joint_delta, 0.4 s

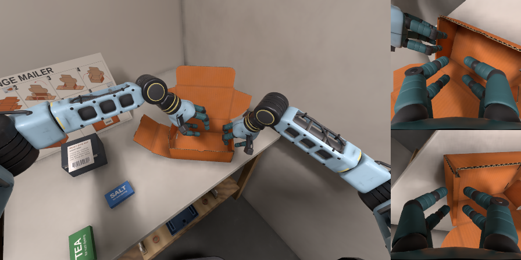R joints 40 49 -43 112 58 -82 -34, 506 -182 80, 32 22 -92, 13 95 27, 25, tips 18 -21 130, 19 20 130, -19 19 130, -19 -19 130. L joints 85 24 -90 84 101 -53 -28, 526 -64 140, 9 -60 -79, -9 79 -61, 24, tips 19 21 132, 19 -19 131, -19 -19 131, -19 19 131. Torso joints 648. Base. Head -6 48. Camera 132 -8 566, 66 -7 -75, -10 -100 0

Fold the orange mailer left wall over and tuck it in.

R662314387377384339563480t500507498i500486496m500488496r500512497 L591563434600392458545506t500502500i500497500m500497500r500503500 T498 B500500500 E500500
